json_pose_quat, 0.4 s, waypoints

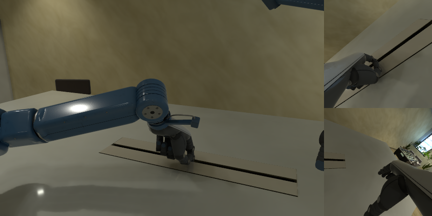R 829 64 247, 0 0 -100, 100 0 0, 136, tips 21 -15 175, 30 148 177, 6 149 178, -18 150 173, -40 147 146. L 727 505 -4, -3 -3 -100, -71 -70 4, 0, tips 47 -110 134, 40 -151 175, 7 -57 91, -14 -54 84, -31 -53 78. Camera 438 -154 407, 33 90 -28, 94 -35 -1
{"right": {"position": [0.829, 0.064, 0.247], "rotation": [0.000, -0.707, -0.707, 0.001], "gripper": 0.136, "thumb": [0.021, -0.015, 0.175], "index": [0.030, 0.148, 0.177], "middle": [0.006, 0.149, 0.178], "ring": [-0.018, 0.150, 0.173], "little": [-0.040, 0.147, 0.146]}, "left": {"position": [0.727, 0.505, -0.004], "rotation": [0.021, 0.923, -0.385, -0.007], "gripper": 0.000, "thumb": [0.047, -0.110, 0.134], "index": [0.040, -0.151, 0.175], "middle": [0.007, -0.057, 0.091], "ring": [-0.014, -0.054, 0.084], "little": [-0.031, -0.053, 0.078]}}

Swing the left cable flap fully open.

{"right": {"position": [0.830, 0.064, 0.247]}, "left": {"position": [0.735, 0.513, 0.026], "rotation": [0.016, 0.924, -0.382, -0.002], "thumb": [0.046, -0.111, 0.134], "index": [0.041, -0.156, 0.172], "ring": [-0.014, -0.054, 0.083]}}
